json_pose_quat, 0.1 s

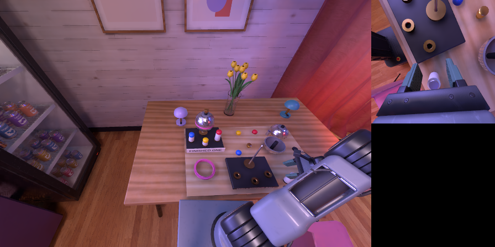R 326 -339 120, 17 51 -84, 97 -21 7, 54. Base. Camera 20 168 776, 68 1 -73, 2 -100 0
{"arm": {"position": [0.326, -0.339, 0.120], "rotation": [0.150, -0.741, -0.609, -0.241], "gripper": 0.054}, "base": [0.000, 0.000, 0.000]}

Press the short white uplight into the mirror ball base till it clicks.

{"arm": {"position": [0.317, -0.398, 0.118], "rotation": [0.091, -0.728, -0.663, -0.151]}}
